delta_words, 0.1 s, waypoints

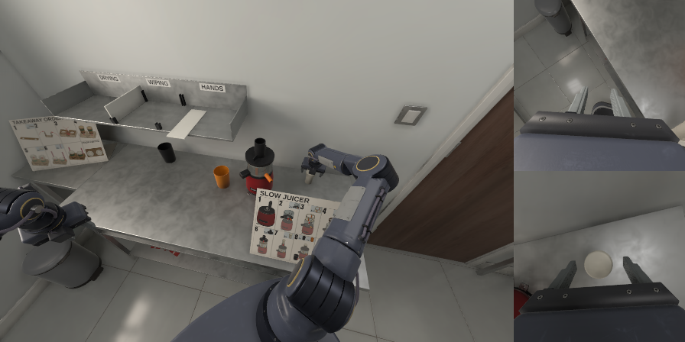R 299 741 703, 13 93 35, 94 0 -35, 88. L -511 510 251, -20 95 25, 77 0 64, 42. Base. Head -29 46. Camera 1602, 0 72 69, 100 0 0

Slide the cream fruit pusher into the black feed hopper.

R right 0 tipaway 0 close 40 L left 1 near 1 B500500501 E502500
